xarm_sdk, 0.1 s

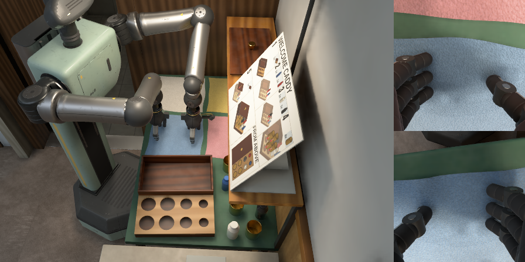R 300 104 821, -1 0 -100, -36 93 0, 63, tips 0 -42 145, 23 39 146, 0 39 146, -23 39 146. L 453 164 819, 0 0 -100, 39 -92 0, 63, tips 0 41 145, 23 -39 147, 0 -39 147, -23 -39 147. Base. Camera 908 -696 2065, -28 55 -78, 89 45 0
right.set_servo_cartesian([300.1, 103.6, 820.7, 179.8, -0.4, -158.6])
right.set_gripper_position(426)
right.move_thumb(0.0, -41.8, 144.9)
right.move_index(23.0, 39.1, 146.4)
right.move_middle(0.0, 39.1, 146.4)
right.move_ring(-23.0, 39.1, 146.4)
left.set_servo_cartesian([453.5, 163.8, 818.6, 179.9, 0.1, 22.7])
left.set_gripper_position(426)
left.move_thumb(0.0, 41.4, 144.9)
left.move_index(23.0, -39.5, 146.7)
left.move_middle(0.0, -39.5, 146.8)
left.move_ring(-23.0, -39.5, 146.8)
base.move(0.0, 0.0, 0.0)

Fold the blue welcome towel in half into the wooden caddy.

right.set_servo_cartesian([301.1, 103.5, 819.0, 179.8, -0.4, -158.6])
right.set_gripper_position(427)
right.move_thumb(0.0, -41.5, 145.7)
right.move_index(23.0, 39.5, 146.4)
right.move_middle(0.0, 39.5, 146.4)
right.move_ring(-23.0, 39.5, 146.4)
left.set_servo_cartesian([453.5, 163.5, 816.6, 179.9, 0.1, 22.7])
left.set_gripper_position(425)
left.move_thumb(0.0, 41.1, 144.9)
left.move_index(23.0, -39.6, 146.9)
left.move_middle(0.0, -39.6, 146.9)
left.move_ring(-23.0, -39.6, 146.9)
base.move(0.0, -0.1, 0.0)
